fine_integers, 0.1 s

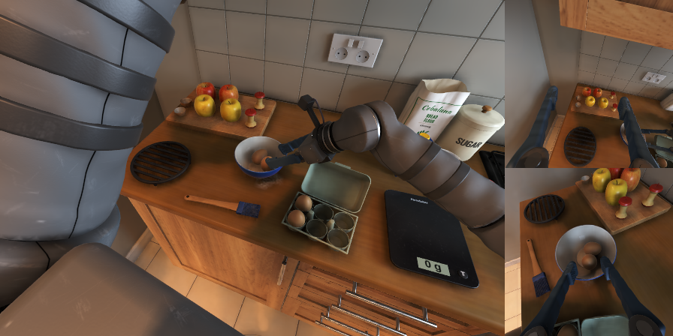R 522 184 986, 12 69 -72, 99 -14 4, 49. L 391 538 1343, 89 17 -43, 19 -98 1, 124. Camera 90 37 1426, 60 32 -73, 47 -88 0
52185,18447,98645,-19059,-16821,-8113,4876,39068,53836,134311,-25643,-2463,-16267,12400

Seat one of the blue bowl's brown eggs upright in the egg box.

52606,20708,96183,-19155,-16826,-7883,4875,39073,53848,134302,-25644,-2454,-16265,12400
